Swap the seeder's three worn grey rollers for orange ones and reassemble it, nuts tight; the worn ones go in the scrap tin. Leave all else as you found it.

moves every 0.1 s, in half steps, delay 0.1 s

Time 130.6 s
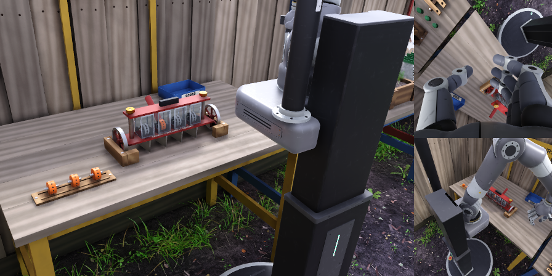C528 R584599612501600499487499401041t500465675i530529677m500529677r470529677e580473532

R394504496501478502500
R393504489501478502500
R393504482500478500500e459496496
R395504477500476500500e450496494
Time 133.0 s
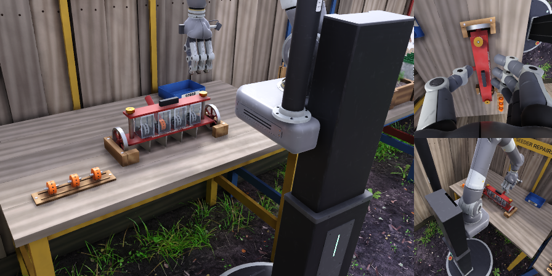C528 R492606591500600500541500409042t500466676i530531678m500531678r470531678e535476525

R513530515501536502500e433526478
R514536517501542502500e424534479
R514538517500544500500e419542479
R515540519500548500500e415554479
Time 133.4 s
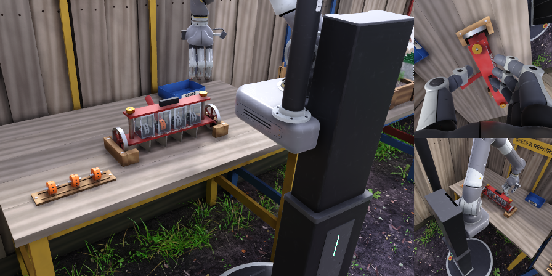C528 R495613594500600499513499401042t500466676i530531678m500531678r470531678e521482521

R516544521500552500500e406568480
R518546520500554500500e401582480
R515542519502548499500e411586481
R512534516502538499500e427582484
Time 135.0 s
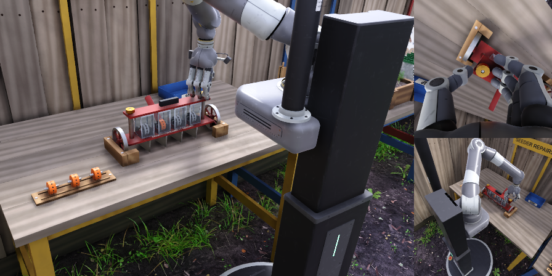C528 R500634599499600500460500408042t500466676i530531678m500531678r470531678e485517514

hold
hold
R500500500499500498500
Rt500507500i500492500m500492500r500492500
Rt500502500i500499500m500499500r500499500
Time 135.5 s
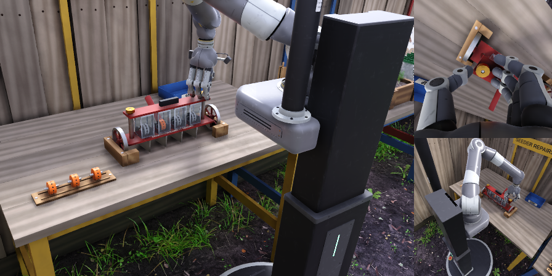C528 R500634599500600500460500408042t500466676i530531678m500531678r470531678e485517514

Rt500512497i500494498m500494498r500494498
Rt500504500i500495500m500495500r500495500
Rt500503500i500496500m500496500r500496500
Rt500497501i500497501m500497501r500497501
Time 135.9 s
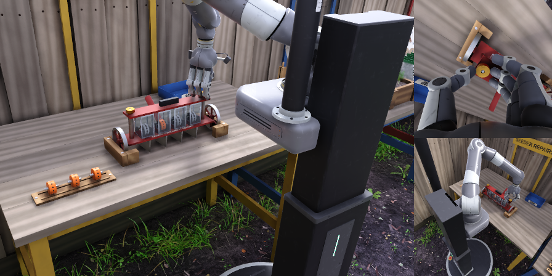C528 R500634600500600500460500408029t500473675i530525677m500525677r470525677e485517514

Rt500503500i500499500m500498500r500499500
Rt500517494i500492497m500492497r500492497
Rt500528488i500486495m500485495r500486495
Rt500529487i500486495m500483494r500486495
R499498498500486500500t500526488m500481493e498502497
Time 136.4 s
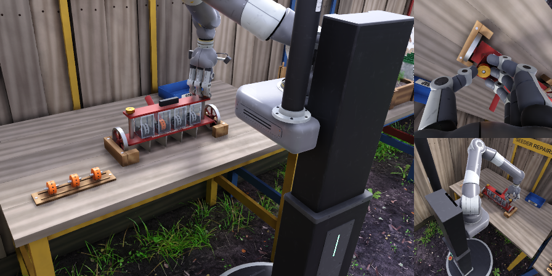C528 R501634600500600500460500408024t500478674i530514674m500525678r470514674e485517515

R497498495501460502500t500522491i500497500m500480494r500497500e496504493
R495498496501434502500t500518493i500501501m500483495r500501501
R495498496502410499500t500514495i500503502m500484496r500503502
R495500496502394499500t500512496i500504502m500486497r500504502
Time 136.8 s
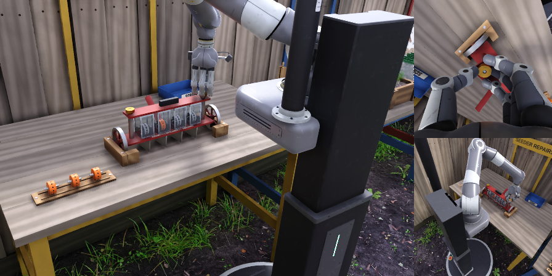C528 R501634600500600500495500400024t500479674i530509674m500526678r470509674e485517515

R495500496500390500500t500509497i500505502m500487497r500505502
R498500497500390500500t500508497m500488497
R498500497501390502500t500506498i500504501m500489498r500504501e551446533
R499500498501390502500t500505498
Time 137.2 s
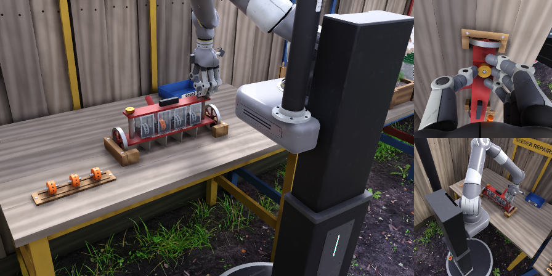C528 R500634600500600500570500429025t500478675i530514676m500526678r470514676e493506520

R499500498500390500500m500488497
R499500498500390500500t500507498m500487497
R500500500501392502500t500508497i500499500r500499500
R500500500501392502500
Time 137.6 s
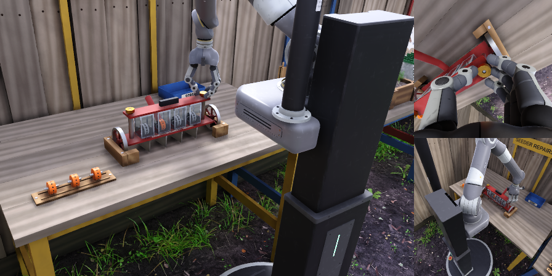C528 R500634599500600500600500505025t500477675i530516676m500526679r470516676e504497527

R500502500500392500500
R500502500500392500500
R501500502501392502500
R501502502498392501500
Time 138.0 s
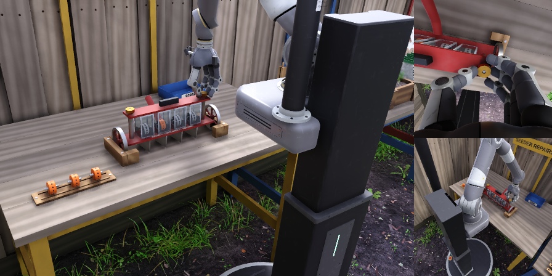C528 R500633599500600500564500576025t500477675i530515676m500525679r470515676e513492533

R501502502498392501500
R499502503500390500500
R499502503500390500500
R499502503500392500500
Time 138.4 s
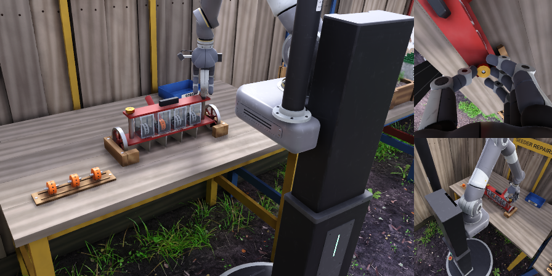C528 R501633599500600500486500599025t500476675i530515676m500524679r470515676e522489539

R499502503498392501500
R498502501498392501500t500511497
R498502501500392500500
R498502501500392500500
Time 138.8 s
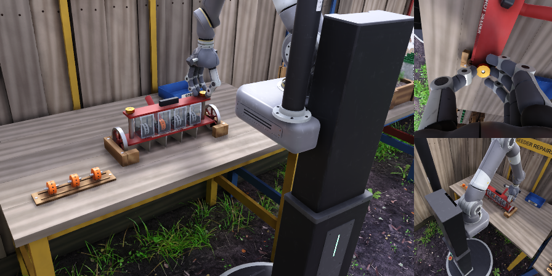C528 R501633599500600500418500557025t500476675i530515676m500524679r470515676e530487544

R498502501500392500500
R498502501500392500500t500511497
R498502501499390498500t500510497i500501500m500490497r500501500
R498504501499392498500
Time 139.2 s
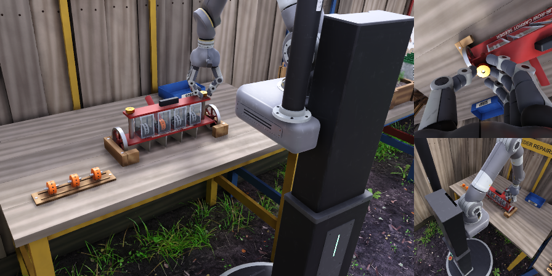C528 R501633599500600501402500478025t500476676i530515676m500524679r470515676e538487549

R499504503500392500500t500509498i500501501m500490497r500501501e526508522
R499502503500392500500t500508498
R498504501500392500500
R498504501500400500500t500506498i500501500m500491497r500501500
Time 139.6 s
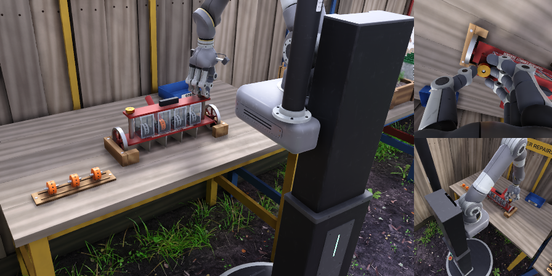C528 R501633600500600501450500413025t500476676i530516677m500525679r470516677e544488553

R498504501499416498500t500505498m500492497
R498504501499442498500t500503499i500502500m500492498r500502500
R498504501500474500500
Rt500505499i500501500m500489497r500500501
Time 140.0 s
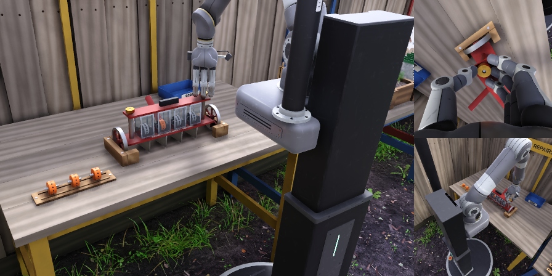C528 R500633600500600500503500400026t500477675i530517677m500526679r470517677e549489557

Rt500506498i500499500m500488497r500499500
hold
R500500500500500500500
hold
hold
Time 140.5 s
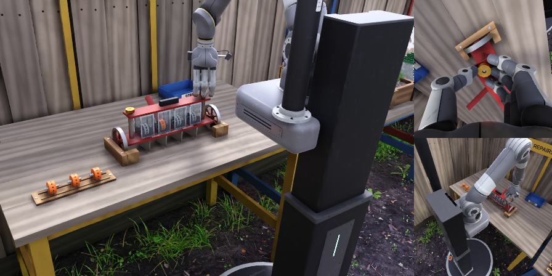C528 R500633600500600501504501400026t500477675i530517677m500526679r470517677e550489557

hold
Rt500504499m500492498
Rt500501500m500498500
Rt500499500i500501500m500501500r500501500
Rt500498500i500503500m500502500r500503500
R500502500t500496500i500504500m500503500r500504500
Rt500494499i500508500m500505499r500508500
Rt500493500i500510501m500505499r500510501
Ri500509501m500501499r500509501
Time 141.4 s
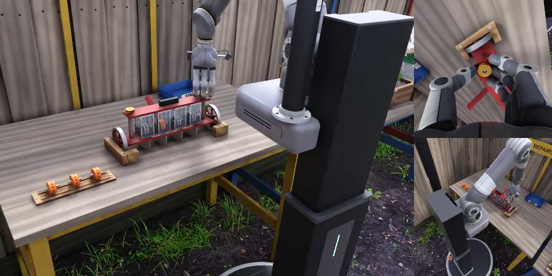C528 R500633600500600501504501400034t500473676i530521677m500530679r470521677e550489557

hold
Rt500498500
R500500500500510500500m500499500
R501502497498536501500
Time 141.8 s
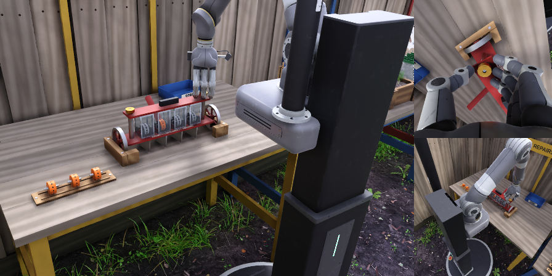C528 R500633600500600501504501400040t500468676i530529678m500531678r470530678e550489557

R500502496498562501500
R498502497499586498500
R499500498499602498500
R500500500500608500500
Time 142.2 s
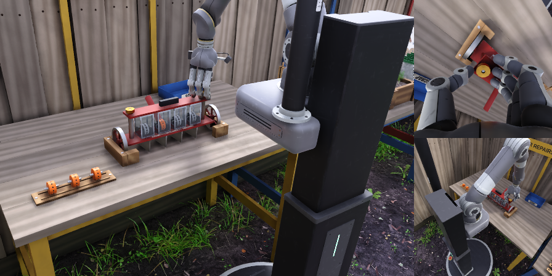C528 R500634599500600500461500408040t500468676i530530678m500531678r470530678e546489555

R500500500500608500500
R500500500500608500500
R500500500500608500500
R500500500500608500500
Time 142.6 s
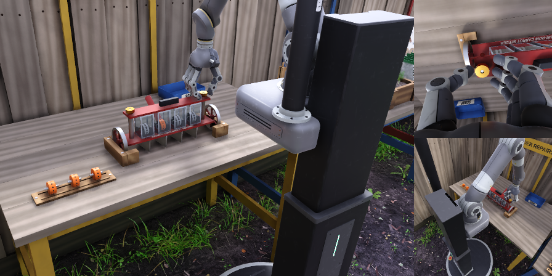C528 R500634599500600500406500467040t500468676i530530678m500531678r470530678e539488551

R500498500500608500500
R500498500500608500500
R500500500500608500500
R502502499500608500500e460504474
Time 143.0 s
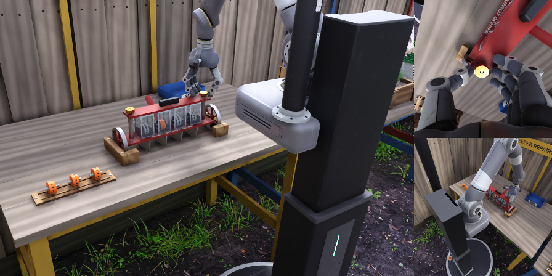C528 R500633599500600500412500547040t500468676i530530678m500531678r470530678e533487546

R502500499500608500500
R500500500500608500500
R500500500500608500500
R500500500500608500500
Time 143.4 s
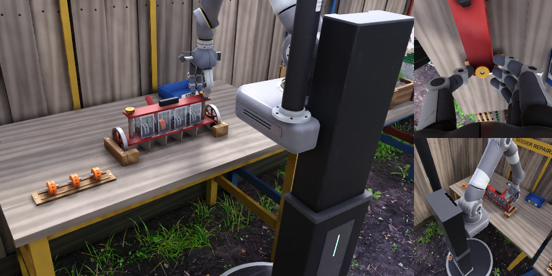C528 R500634599500600500475500597040t500468676i530530678m500531678r470530678e525488541

R500500500500608500500
R500500500500608500500
R500500500500608500500
R502500499500608500500
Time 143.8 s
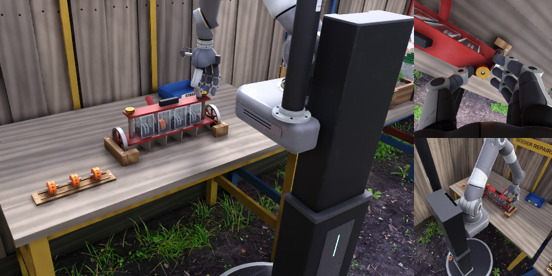C528 R500634599500600500555500584040t500468676i530530678m500531678r470530678e517491536

R502500499500608500500
R500500500500608500500
R500500500500608500500
R500502500500608500500
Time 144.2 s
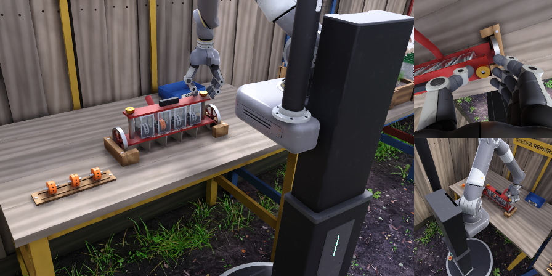C528 R500634599500600500599500516040t500468676i530530678m500531678r470530678e508494530

R500502500500608500500
R499500498500608500500
R499500498500606500500
R500500500500606500500e453546469
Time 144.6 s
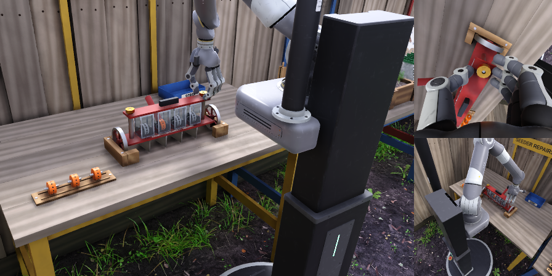C528 R500634599500600500578500438040t500468676i530530678m500531678r470530678e499501523

R500500500498608501500
R500500500498608501500
R501502502499604498500
R502502503499586498500
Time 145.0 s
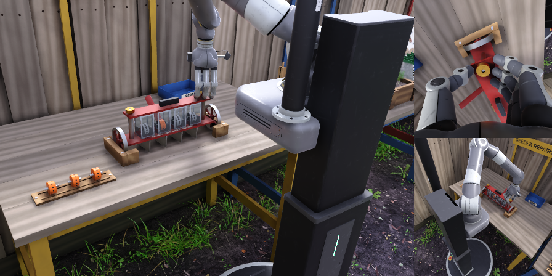C528 R500633599499600500508500400040t500468676i530530678m500531678r470530678e489511517

R501500502500562500500e472544483
R501500502500532500500
hold
hold
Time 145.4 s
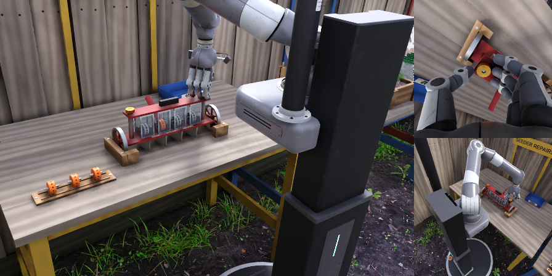C528 R500634600500600500460500408040t500468676i530530678m500531678r470530678e483520513

Rt500501500i500499500m500498500r500499500
Rt500509500i500491500m500490500r500495500
Rt500510500m500495500
Rt500504500i500496500m500495500r500495500
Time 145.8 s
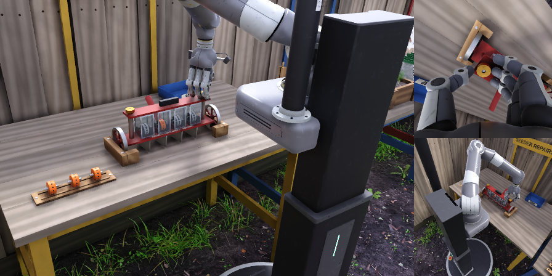C528 R500634600500600500460500408035t500469676i530528678m500528678r470529678e483520513

Rt500504500i500497500m500500499r500495500
Rt500499500r500495500
Rt500508497i500497499m500494498r500497499
Rt500519493i500492497m500488497r500493497
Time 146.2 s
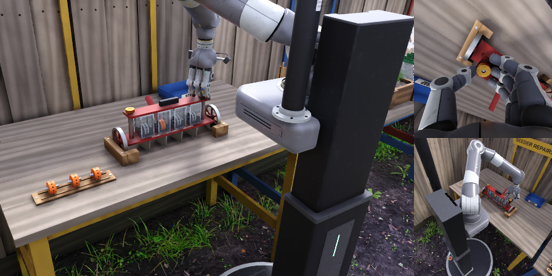C528 R500634600500600500460500408029t500474676i530521678m500527678r470522678e483520513

Rt500526488i500488495m500483495r500490495
R501498497500480500500t500523490i500491497m500484495r500492497
R500498496500454500500t500520492m500482495
R500498496500426500500t500517494i500499501m500482496r500500501
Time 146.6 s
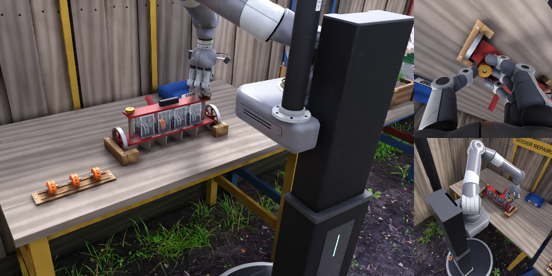C528 R500634600500600500466500406025t500479674i530511674m500527678r470513674e484519514

R500498496500404500500t500515494i500501501m500485496r500502501
R502498495501392502500t500512495i500503501m500486496r500503501
R502500496501390502500t500509497i500504502m500488497r500504502
R502500496502390499500t500507498i500504502r500504502
